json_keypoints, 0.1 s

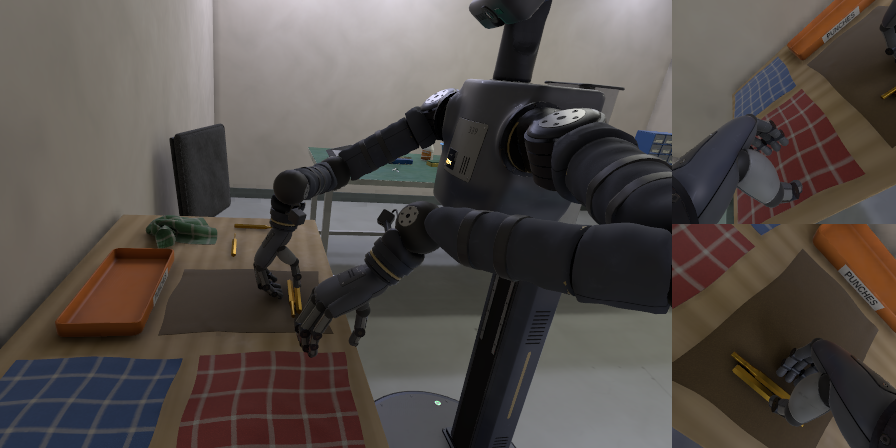R 465 -2 825, -47 0 -88, 88 12 -46, 28, tips 16 25 124, 21 68 125, 4 68 125, -12 66 122, -28 66 109. L 412 266 892, 0 0 -100, -100 0 0, 52, tips 15 -14 124, 21 -81 125, 4 -81 125, -12 -81 122, -27 -83 109. Base. Camera 529 771 1279, -19 -91 -36, -98 16 9
{"right": {"points": [521.0, -2.4, 931.1, 444.1, -4.9, 836.0, 485.8, 0.7, 814.0], "thumb": [15.6, 25.2, 124.0], "index": [21.4, 68.0, 125.4], "middle": [4.1, 67.6, 125.3], "ring": [-12.0, 66.1, 121.7], "little": [-27.9, 66.4, 109.1]}, "left": {"points": [412.2, 266.1, 1012.0, 376.4, 266.4, 891.9, 448.2, 266.0, 892.0], "thumb": [15.1, -13.8, 124.1], "index": [21.0, -80.7, 125.4], "middle": [4.1, -80.6, 125.3], "ring": [-12.4, -81.2, 121.7], "little": [-27.3, -82.7, 108.9]}, "base": [0.0, 0.0, 0.000]}

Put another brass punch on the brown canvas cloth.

{"right": {"points": [521.0, -2.3, 930.9, 443.7, -4.9, 836.1, 486.2, 0.8, 813.6], "thumb": [15.7, 25.1, 124.0], "index": [21.4, 68.5, 125.4], "middle": [4.2, 67.5, 125.3], "ring": [-12.0, 68.5, 121.5], "little": [-27.4, 70.7, 109.1]}, "left": {"points": [412.1, 266.0, 1012.1, 376.5, 266.2, 892.0, 448.1, 265.9, 892.1], "thumb": [15.2, -13.5, 124.1], "index": [20.9, -80.2, 124.6], "middle": [4.1, -80.5, 125.4], "ring": [-12.4, -81.2, 121.6]}}
